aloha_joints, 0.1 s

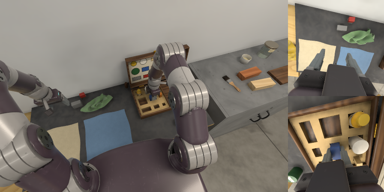R joints 1 50 23 85 0 22 -96, 479 -198 48, 0 0 -100, 100 8 0, 29. L joints 20 25 13 109 6 23 -21, 449 320 216, 18 2 -98, 8 -100 -1, 70. Torso joints 833. Base. Head -14 57. Camera 11 -17 835, 52 -13 -84, -25 -97 0
[0.350, 0.433, 0.231, 1.898, 0.108, 0.404, -0.362, 0.74, 0.024, 0.869, 0.410, 1.479, 0.005, 0.378, -1.678, 0.31, 0.833, 0.000, 0.000, 0.000, -0.250, 1.000]

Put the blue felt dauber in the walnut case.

[0.350, 0.433, 0.230, 1.898, 0.108, 0.404, -0.362, 0.74, 0.025, 0.869, 0.410, 1.479, 0.004, 0.380, -1.686, 0.47, 0.833, 0.000, 0.000, 0.000, -0.250, 0.999]
